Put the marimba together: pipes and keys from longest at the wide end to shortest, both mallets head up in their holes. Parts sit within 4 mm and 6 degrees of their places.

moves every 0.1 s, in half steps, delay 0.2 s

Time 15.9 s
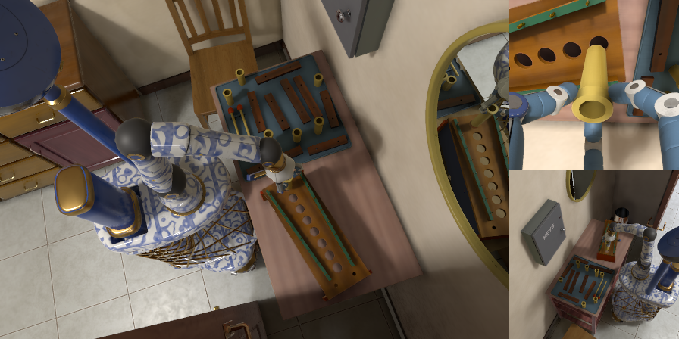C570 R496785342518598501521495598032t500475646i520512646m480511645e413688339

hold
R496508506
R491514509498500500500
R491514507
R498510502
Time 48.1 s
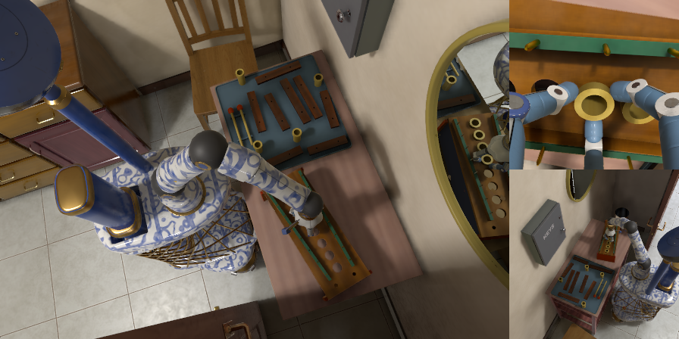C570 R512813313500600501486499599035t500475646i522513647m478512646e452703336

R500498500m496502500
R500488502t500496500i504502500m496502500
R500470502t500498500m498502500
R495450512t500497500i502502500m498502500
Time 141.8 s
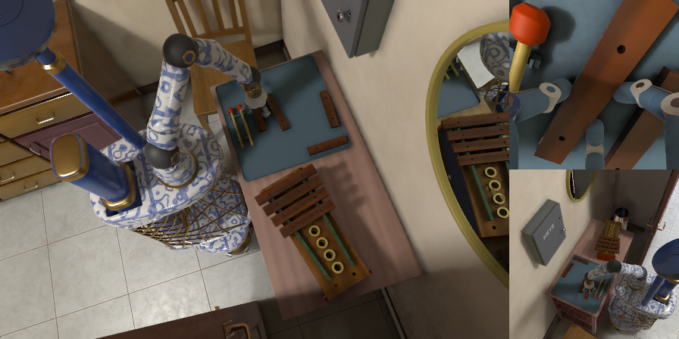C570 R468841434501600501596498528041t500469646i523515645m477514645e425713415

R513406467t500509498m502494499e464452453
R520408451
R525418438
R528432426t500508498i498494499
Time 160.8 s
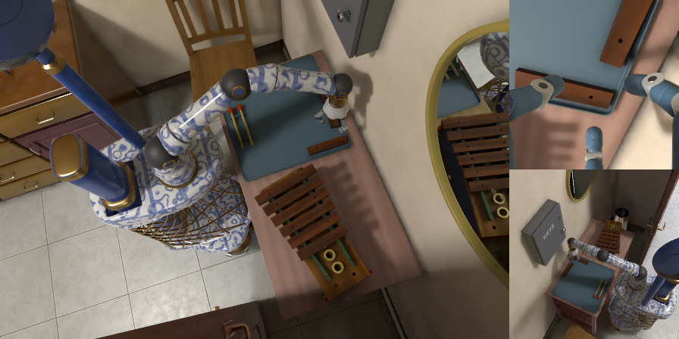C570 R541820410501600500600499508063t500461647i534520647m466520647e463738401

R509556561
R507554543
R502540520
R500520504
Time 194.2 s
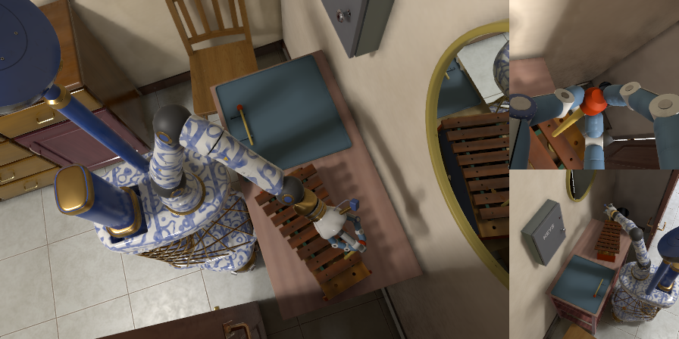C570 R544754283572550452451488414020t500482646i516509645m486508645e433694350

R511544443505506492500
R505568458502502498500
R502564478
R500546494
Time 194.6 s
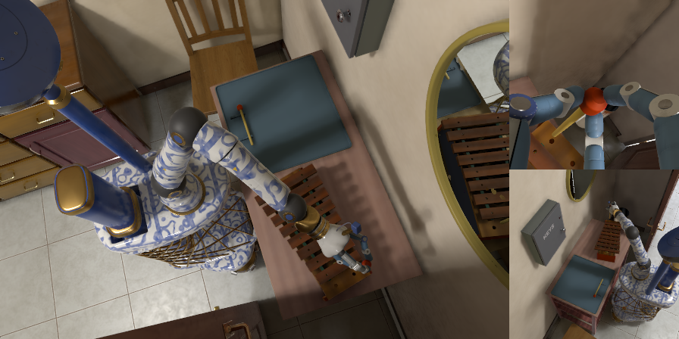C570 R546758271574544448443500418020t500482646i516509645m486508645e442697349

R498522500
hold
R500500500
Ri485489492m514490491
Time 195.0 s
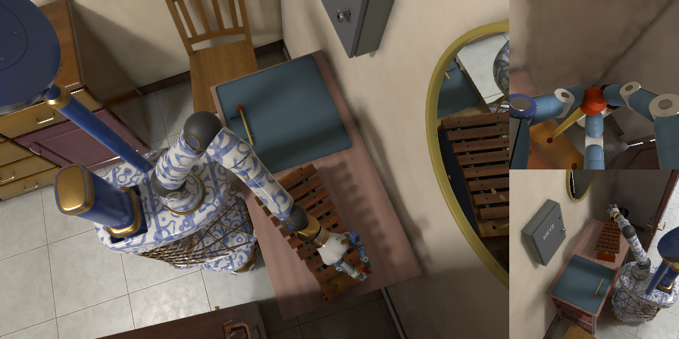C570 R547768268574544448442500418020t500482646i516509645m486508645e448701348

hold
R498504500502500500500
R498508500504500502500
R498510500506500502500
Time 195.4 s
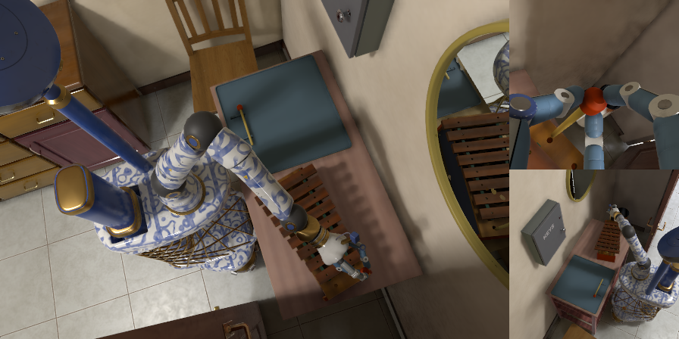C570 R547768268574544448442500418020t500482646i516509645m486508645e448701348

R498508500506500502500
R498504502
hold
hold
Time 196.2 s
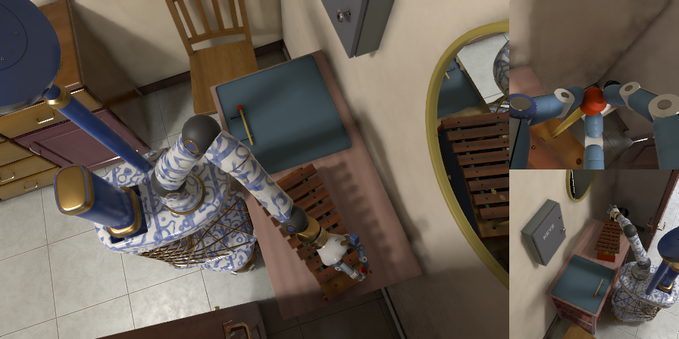C570 R546770269573547450442502418020t500482646i516509645m486508645e448700346

hold
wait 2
R502500500
R502502500
R500504500
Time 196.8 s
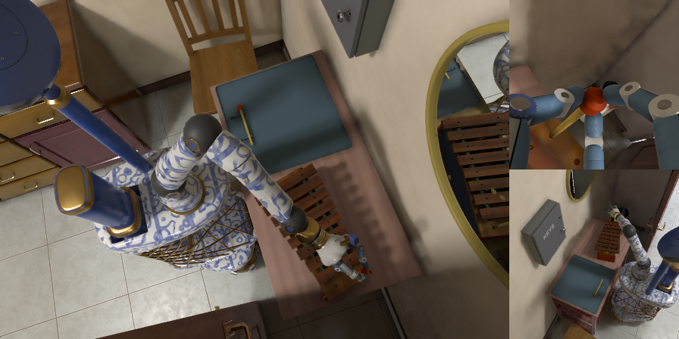C570 R546771268573546449442501418020t500482646i516509645m486508645e448701346

R500508500
R500510500e511508511
R500510500e511508511
R500506502e506504504
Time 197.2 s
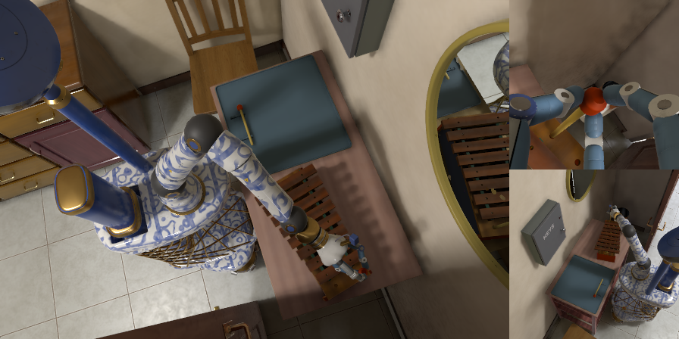C570 R546772268573546449442501418020t500482646i516509645m486508645e449701346

hold
hold
R500512500
R500528500
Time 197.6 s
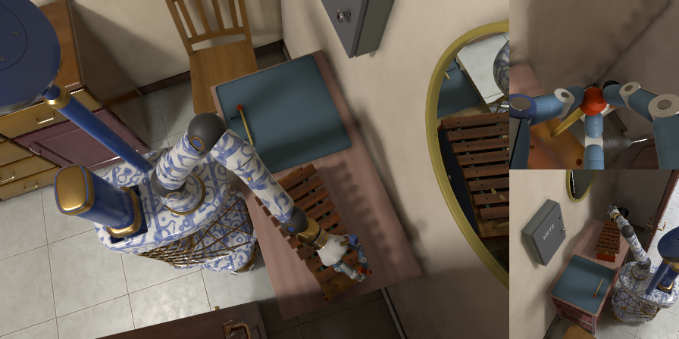C570 R546773268573546449442501418020t500482646i516509645m486508645e450702348

R500542500
R498550500
R498552500
R500548498
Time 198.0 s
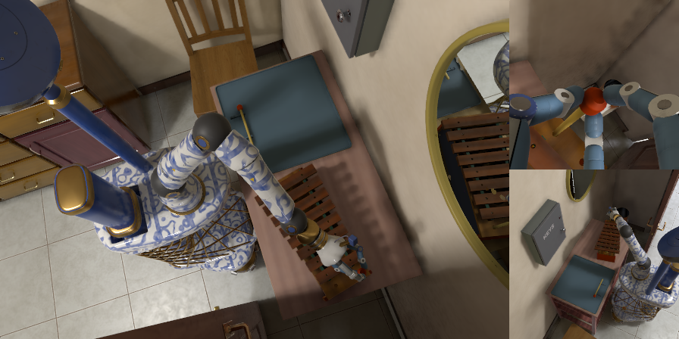C570 R546779268573546449442501418020t500482646i516509645m486508645e454705349

R500538498
R498530500
R498520500
R500512500t501512494i489490493m511492494
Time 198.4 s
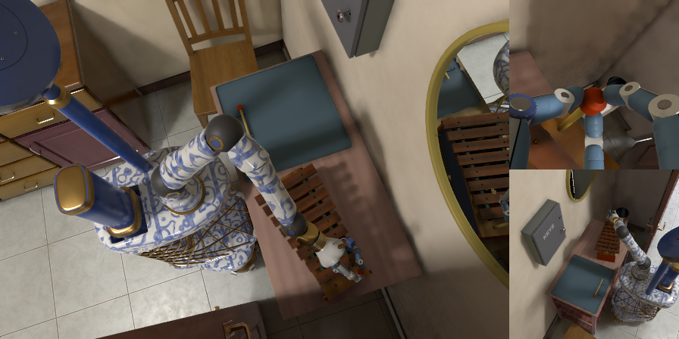C570 R546789268573546449442501418020t500482646i516509645m486508645e460710350

R500506500t501510495i491492495m508494496
Re503506508
hold
hold
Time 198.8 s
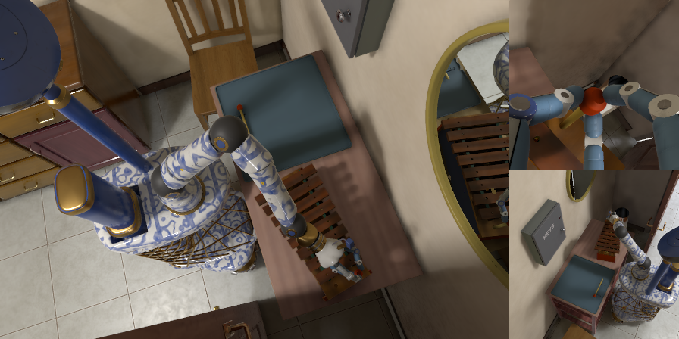C570 R546792268573546450442501418020t500481646i516509645m485508645e462712350

hold
hold
Rt500508497i493494497m506496497
Rt500503499i498498499m502499499
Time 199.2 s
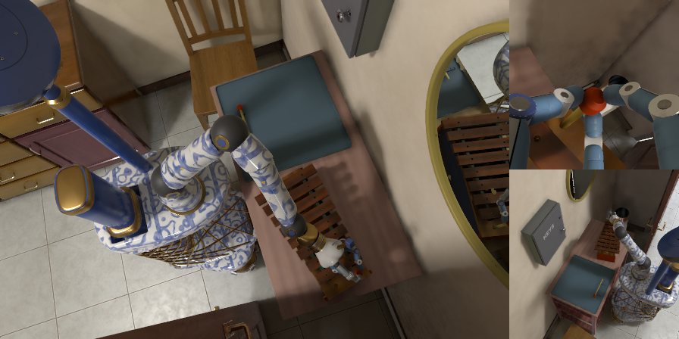C570 R546792268573546450442501418020t500481646i516509645m485508646e462713351

Rt500499500i501500500m499500500
Rt500499500i501501500m499501500
Rt500498500i501501500m498501500
Rt500498500i502501500m498501500
Rt500497500i503501500m497501500
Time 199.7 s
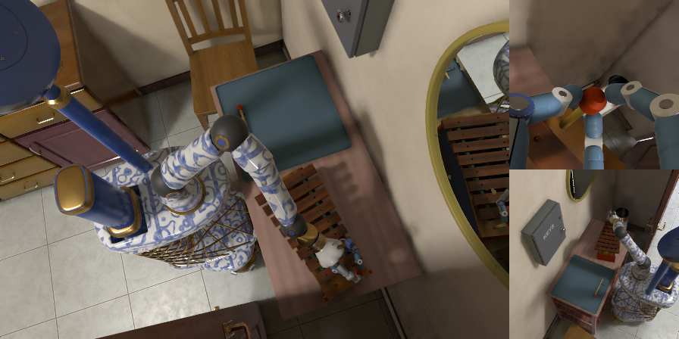C570 R546792268573546450442501418025t500479646i518510646m483509646e462713351

Rm496502500
Rt500498500i502502500m496503500
Rt500498500i502502500
hold
R496496504
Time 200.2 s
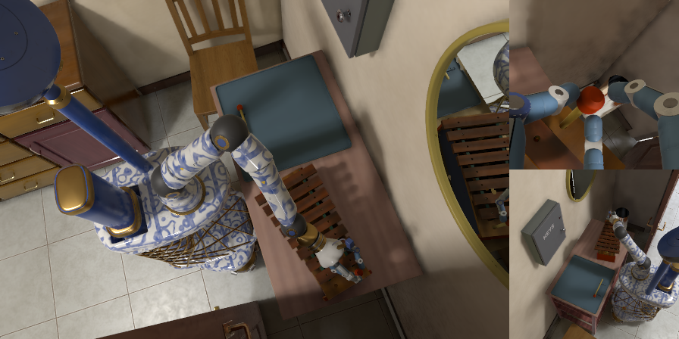C570 R546792268573546450442501418032t500476646i521512646m479511646e462713351

R492494505
R485490511
R481484515
R485472513
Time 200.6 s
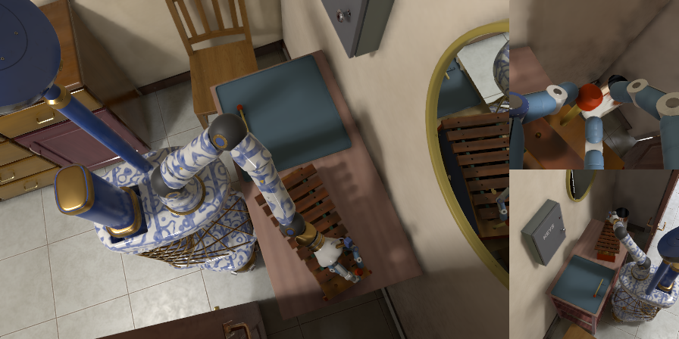C570 R545791270573546450443501418035t500475646i522513646m478512646e461711352

R493462511
R494464530496496504500
R490474555491490507500
R484488569487484513500
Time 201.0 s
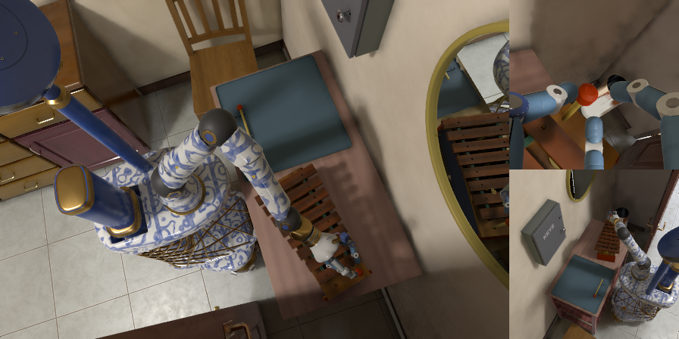C570 R542785272573546450443501418035t500475646i522513646m478512646e456707353

R482500571483478517500e467488539
R482510581482474521500e466492545
R480514597482474521500
R478514603480474521500
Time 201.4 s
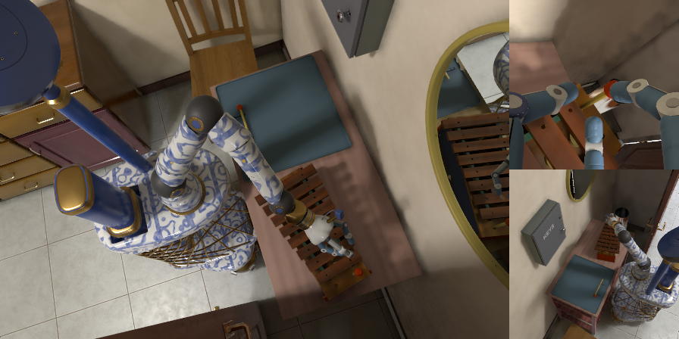C570 R539783287575549455455486412035t500475646i522513646m478512646e448704361

R476514602480474521500
R476516600480474521500
R474514600480472519500
R472514598482474521500
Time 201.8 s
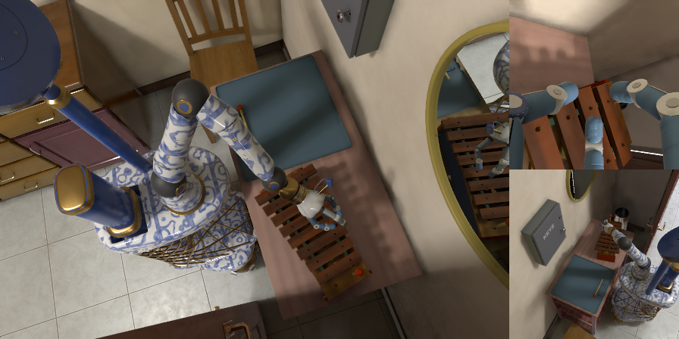C570 R534787310575555462477468408035t500475646i522513646m478512646e438703372

R470516596482474521500
R468516596482474521500
R466516596480474521500
R462516593480474521500
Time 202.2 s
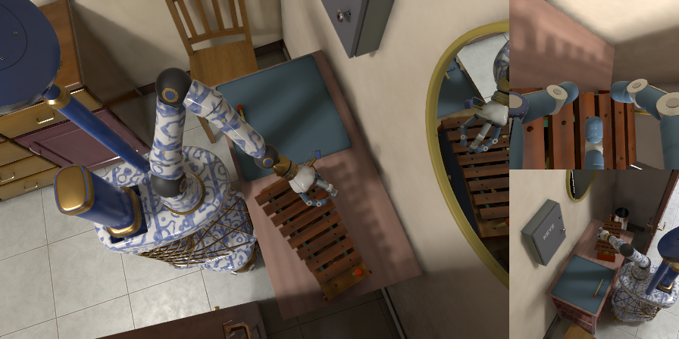C570 R528791331573561469501453412035t500475646i522513646m478512646e427703381

R461516591482474521500
R459516591482472521500
R457516591482472521500
R455516589482474521500e463490491
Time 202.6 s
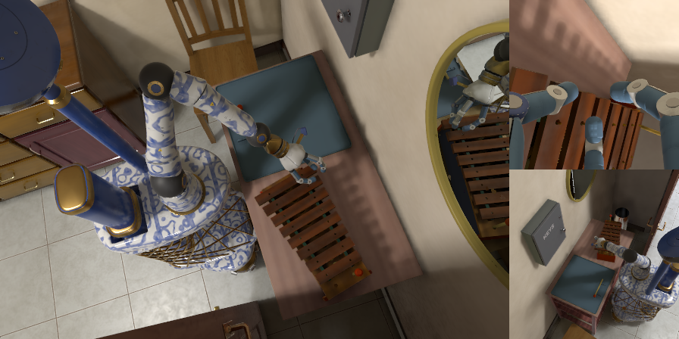C570 R519794352569567474525443422035t500475646i522513646m478512646e415703386

R453516587482474521500e469488484
R449516584480474521500e475488482
R447516584480474521500
R445516584482474521500
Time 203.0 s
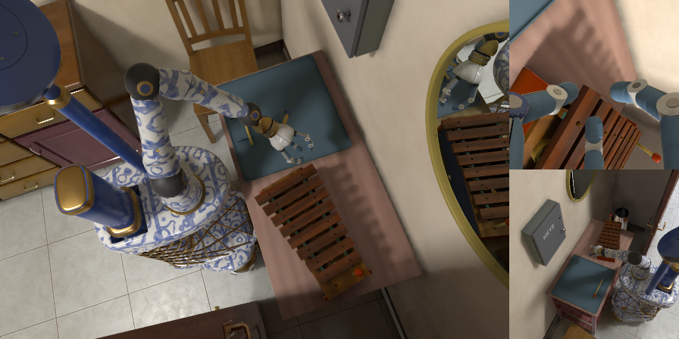C570 R509798371564574477549438438035t500475646i522513646m478512646e406701385

R443516582482474523500
R440516579480476522500
R440518579480476521500
R436518579480474521500
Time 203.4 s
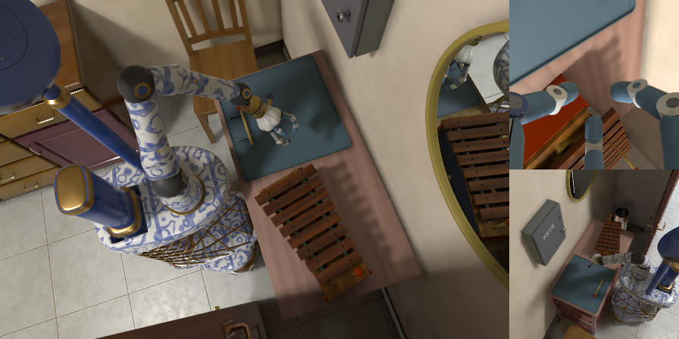C570 R497801389557579477568439459035t500475646i522513646m478512646e403700383

R434518577482474523500
R432518575482474523500
R432518575482474523500
R428518575480474522500
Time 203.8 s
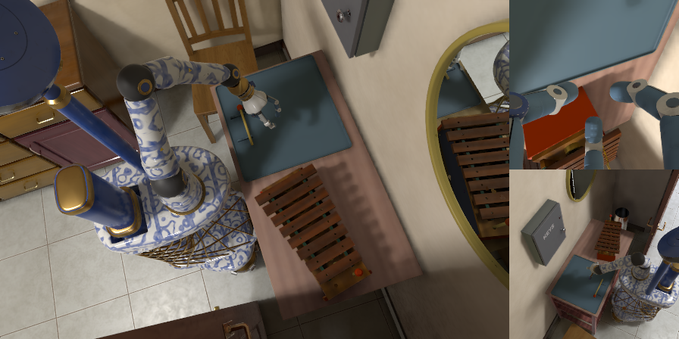C570 R481806408548584475584447485035t500475646i522513646m478512646e402701385

R428518571480474522500
R433520565482474523500
R439520559482476523500
R450520548482476521500
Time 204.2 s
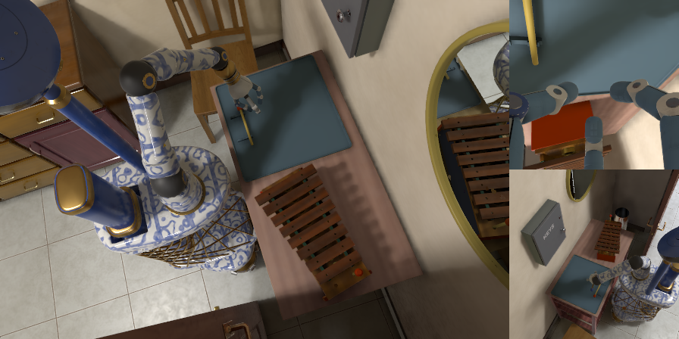C570 R467809422541586471591459507035t500475646i522513646m478512646e401704389

R459522541482476521500
R459536541487482515500
R454552545493490509500
R461572537498496504500
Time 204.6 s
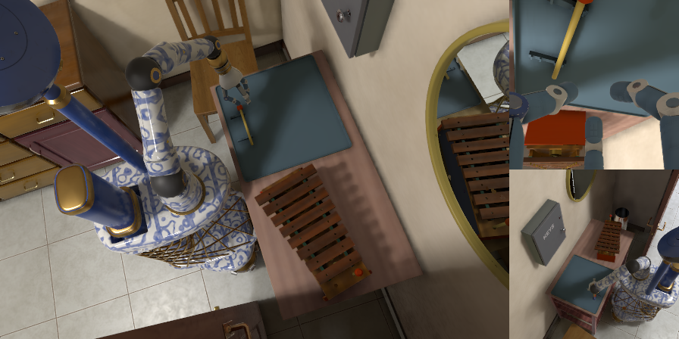C570 R456813432534588466593475528035t500475646i522513646m478512646e402710396

R474580524
R489568511
R498546502
R500522498
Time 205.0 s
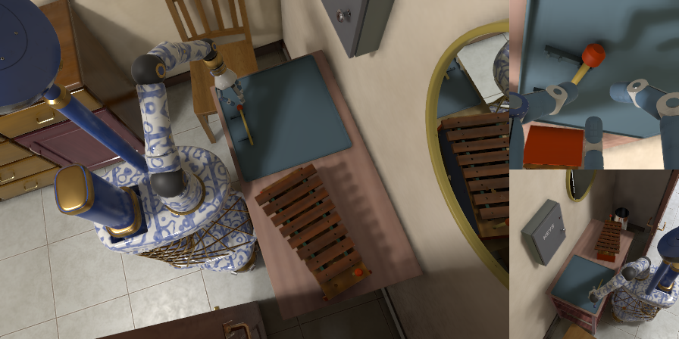C570 R449829439533587464592478531035t500475646i522513646m478512646e400720406

hold
hold
hold
R500516498498498502500
R498530498
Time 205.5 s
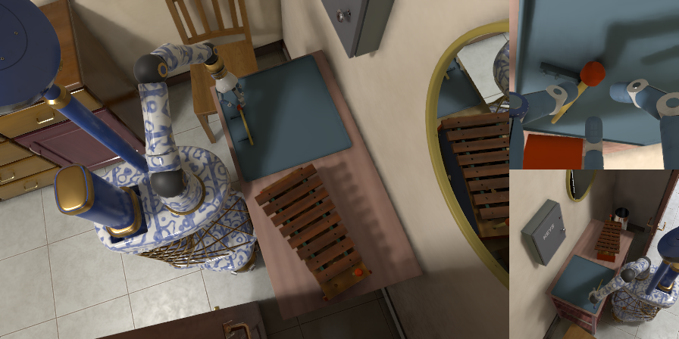C570 R449833439533588465592477531035t500475646i522513646m478512646e400724408

R500532500
R500526498t500502500i498499500m501500500
R500520498t500504500i497498500m503498500
R500512500
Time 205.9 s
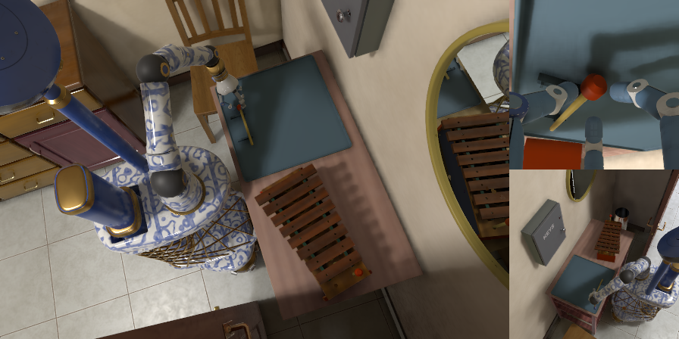C570 R448838439533588464592479532035t500475646i522513646m478512646e401727410

Rt500504500i497498500m503498500
Rt500504500i497498500m503498500
Rt500506500i494497500m505497500
R500500498t500502500i496498500m507497500
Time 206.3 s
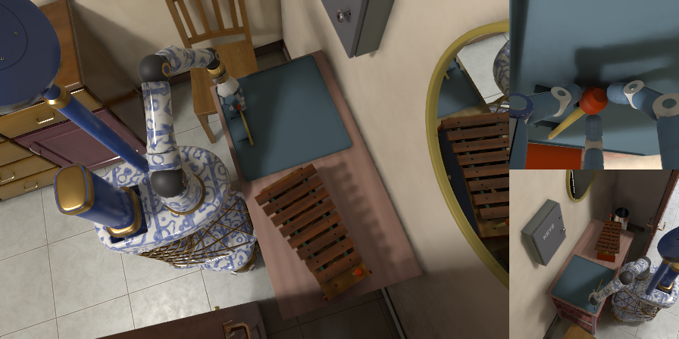C570 R448841439533588464592479532028t500479646i519511646m481511646e401729411

Rt500504498i495497498m505498498
R500502500t500507496i490494494m509495495
Rt500510495i487493492m511493493
R500500500t500509496
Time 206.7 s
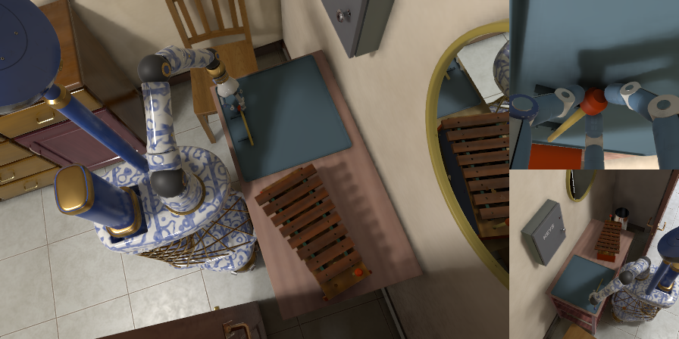C570 R448841439533588464592478532022t500481647i517510647m484509647e401728411

Ri489494494
hold
hold
R500480500
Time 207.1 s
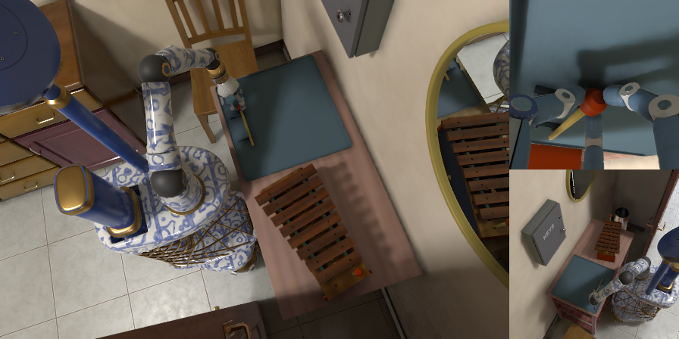C570 R448841439533588464592479532020t500482646i516509646m484509646e401729411

R502458498
R511432491
R522416482
R535416469500504498500t500509496i488493494m512493494
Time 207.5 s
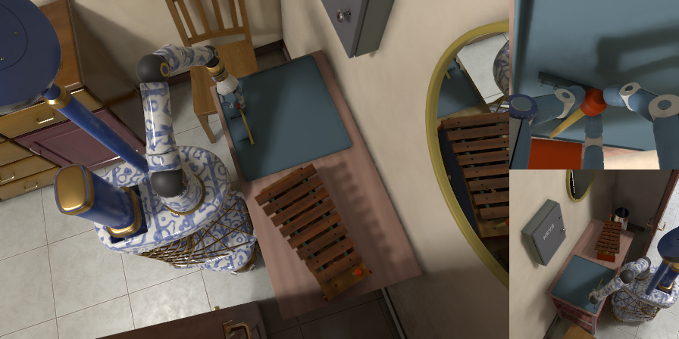C570 R449835438533588465592478532020t500482646i516509646m484509646e401726409

R548430458500510496500t500511495i487491493m513492492
R554446452503522490500t500512494i485490491m515491491
R556458450505530486500t500513494i484490491m516491491
R563462445505532484500
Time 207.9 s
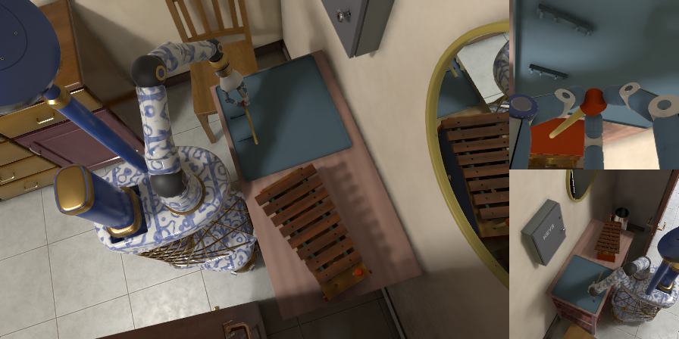C570 R457819431532587464593476526020t500482646i516509646m484509645e403714401

R573464436505530484500e512482481
R578464430505530486500e516482481
R578464430505528486500
R578464428505528486500
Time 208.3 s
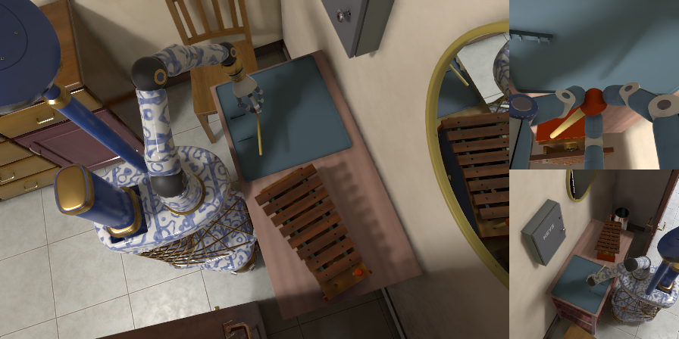C570 R471811418533586461594465503020t500483646i516509645m485509645e406709395

R578462426505528486500
R574462424505528486500
R570462423505528486500
R568462421505530486500
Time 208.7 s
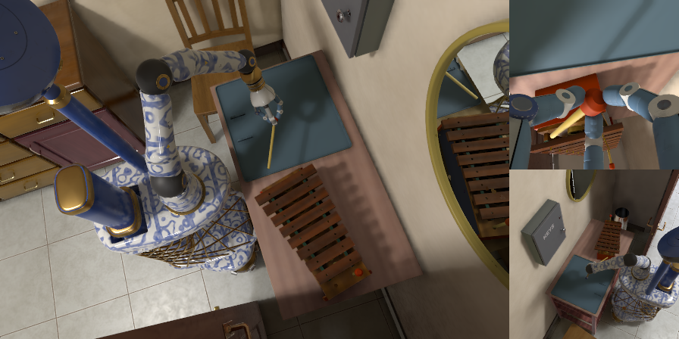C570 R488803402532585458589457482020t500483646i516509645m485509645e411706391

R567460417505530484500
R563460415505530484500
R559462412505530486500
R555462410505528486500
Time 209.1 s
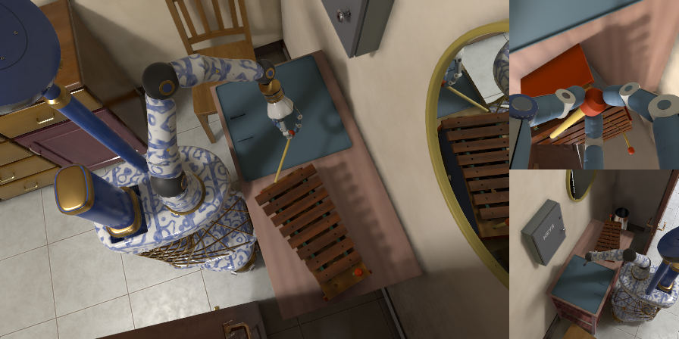C570 R503794384531584454577450461020t500483646i516509645m485509645e417703386

R551462410505528484500m515490491
R545462413508528481500
R541464419510526477500
R534468422510522473500
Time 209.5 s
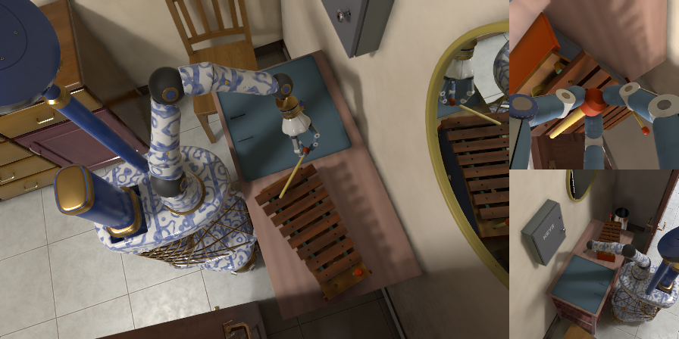C570 R514786364529583452561445443020t500483646i516509645m485508645e423701381

R528468424510520471500
R524470424512520471500
R524470422513522469500
R522468422513522469500
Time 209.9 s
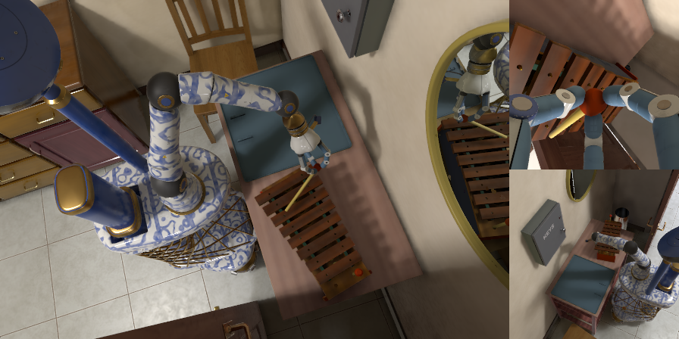C570 R521779347537580454539441429020t500482646i516509645m484508645e423698375

R520468421513520469500
R518470419512520471500
R515470417510522471500
R513470417511522469500
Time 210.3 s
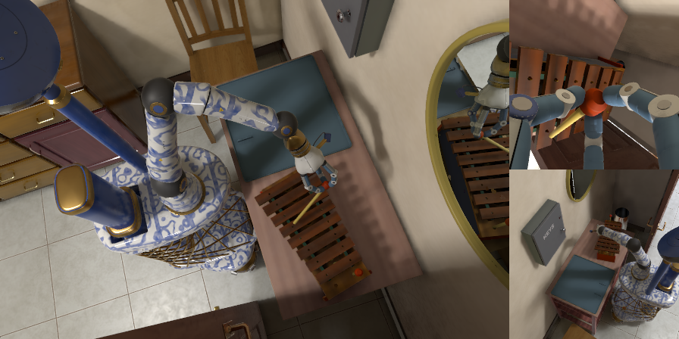C570 R526773330547576455513443419020t500482646i516509645m484508645e422695370

R510470419513522469500
R509470416512522471500i485490492
R507470412512522471500
R505470414512520471500
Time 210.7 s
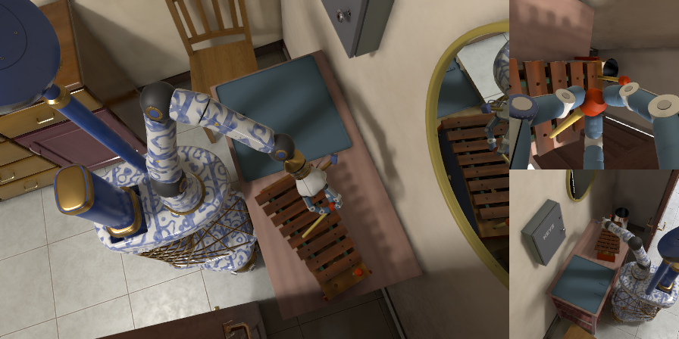C570 R529766312556569453487451413020t500482646i516509645m484508645e422694366

R505470412511520469500
R505470412511522469500
R505472414512522471500
R504476420512520471500
